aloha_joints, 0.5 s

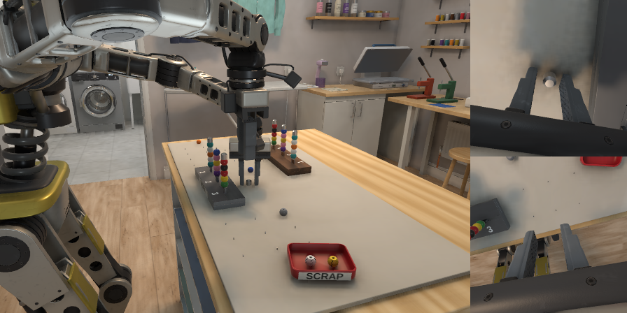R joints 115 57 -115 109 -79 82 51, 421 -259 1016, 1 0 -100, -5 -100 0, 30. L joints 78 -1 -100 53 -94 75 128, 512 -23 842, 0 0 -100, -95 30 0, 30. Torso joints 439. Base. Camera 228 -818 1213, 28 90 -33, 96 -29 0
[1.362, -0.025, -1.754, 0.922, -1.634, 1.307, 2.238, 0.27, 2.006, 0.987, -2.009, 1.900, -1.372, 1.429, 0.897, 0.28, 0.439, 0.000, 0.000, 0.000]

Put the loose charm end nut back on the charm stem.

[1.382, -0.015, -1.746, 0.947, -1.626, 1.324, 2.250, 0.00, 2.006, 0.988, -2.009, 1.901, -1.373, 1.429, 0.897, 0.28, 0.439, 0.000, 0.000, 0.000]
